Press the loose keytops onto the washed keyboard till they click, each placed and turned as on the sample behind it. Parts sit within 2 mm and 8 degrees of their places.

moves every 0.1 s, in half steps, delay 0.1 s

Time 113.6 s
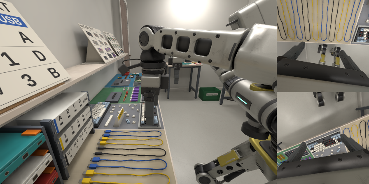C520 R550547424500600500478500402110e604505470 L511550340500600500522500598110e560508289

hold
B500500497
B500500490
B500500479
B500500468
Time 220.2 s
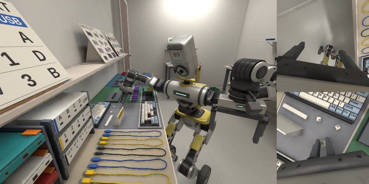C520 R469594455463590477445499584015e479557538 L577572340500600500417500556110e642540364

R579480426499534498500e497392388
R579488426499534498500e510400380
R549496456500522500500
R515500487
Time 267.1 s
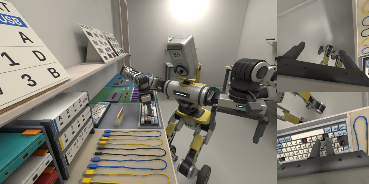C520 R516597422524597499497500400017e474546489 L577572340500600500417500556110e642540364

R500514500
hold
R500500500500500500505
hold
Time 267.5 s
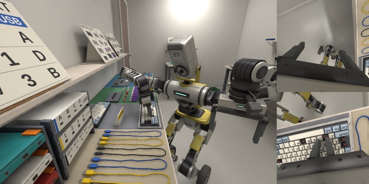C520 R516599423524597499497500400022e474547489 L577572340500600500417500556110e642540364

hold
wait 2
R500492500
R500484500
R500488500
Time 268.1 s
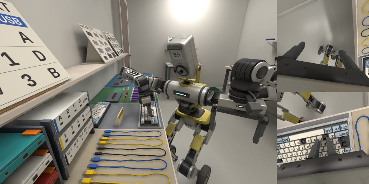C520 R516599423524597499497500400022e474547489 L577572340500600500417500556110e642540364

R499496498
hold
R500500500500500500478
hold
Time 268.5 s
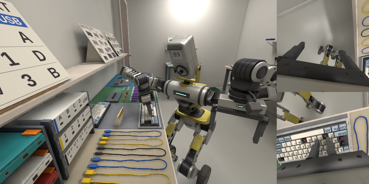C520 R515597422524597499497500400022e474546489 L577572340500600500417500556110e642540364

hold
hold
R500506500
R500516500e500500500
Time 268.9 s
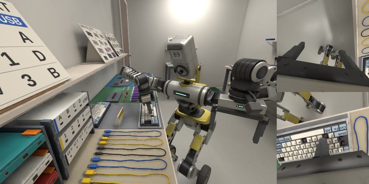C520 R515597422524597499497500400000e474547489 L577572340500600500417500556110e642540364

R500524500e498502501
R500524503
R500524503
hold
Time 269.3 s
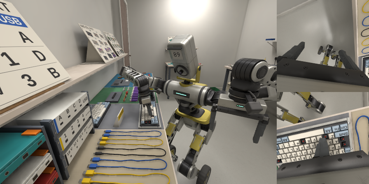C520 R515600422524597498497499400000e474547490 L577572341500600500417500556110e642540364

hold
R500502503
R498480504503502497531
R489460509501508494500
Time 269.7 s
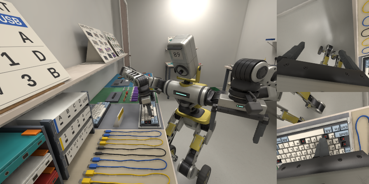C520 R515599423524597499497499400000e474547490 L577573340500600500417500556110e642540363

R474454516498518488500
R446466535497530481500
R416480549495542478500e485532604
R392492558494554477500e492542621
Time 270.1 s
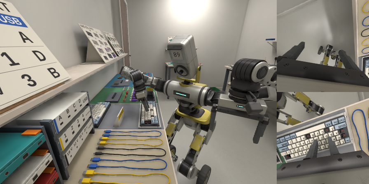C520 R509591427531595494483500401031e472548499 L577572340500600501417500556110e642540364

R381498560490562475500
R370502551488572476500
R365504537485580479500
R361504514482584484500
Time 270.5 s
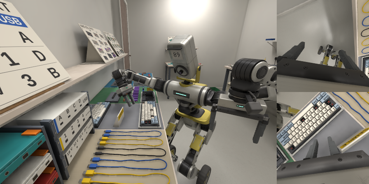C520 R483590439540586469440500420031e472560525 L577572341500600500417500556110e642540364

R356502493483588488500
R356500474485590494500e505504512
R357498463487590497500
R361494452490590501500
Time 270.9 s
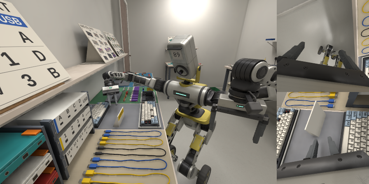C520 R452591439517577438403501474031e475566535 L577572340500600500417500556110e642540364

R366498442491588502500
R373502432493582504500e481464427
R379510426494576505500e481456402
R392518423495568507500
